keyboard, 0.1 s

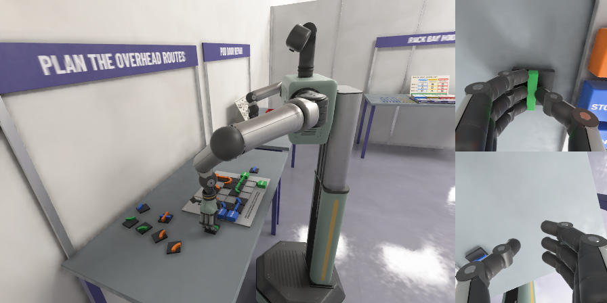R 162 588 1466, 4 100 3, 72 -5 70, 26, tips 0 -23 145, 23 21 146, 0 21 146, -23 21 146. L -113 703 761, -1 100 -5, 42 5 90, 7, tips 0 13 144, 23 -12 146, 0 -11 146, -23 -11 146. Base. Camera 1550, -2 41 91, 100 6 0

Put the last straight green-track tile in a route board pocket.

L> r5 w1 x7 middle 0 1 -1
